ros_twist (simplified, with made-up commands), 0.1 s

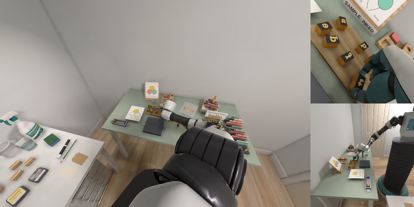R 366 -571 835, 0 0 -100, 75 -66 0, 12, tips 15 26 124, 15 64 125, 7 44 71, -10 40 62, -21 39 56. Base. Head -51 44. Camera 44 -70 1531, 45 -56 -70, -78 -63 0

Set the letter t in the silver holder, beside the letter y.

twist: {linear: {x: 0.027, y: 0.010, z: 0.165}, angular: {x: 0.00, y: 0.00, z: 0.35}}
gripper: {position: 0.000}
thumb: {thumb_x: 0.000, thumb_y: 0.000, thumb_z: 0.000}
index: {index_x: 0.000, index_y: 0.000, index_z: 0.000}
middle: {middle_x: 0.001, middle_y: 0.001, middle_z: -0.016}
ring: {ring_x: 0.001, ring_y: -0.001, ring_z: -0.013}
little: {little_x: 0.000, little_y: 0.000, little_z: 0.000}
cmd_vel: {linear: {x: 0.000, y: 0.000}, angular: {z: 0.00}}
head: {pan: 0.00, tilt: 0.00}
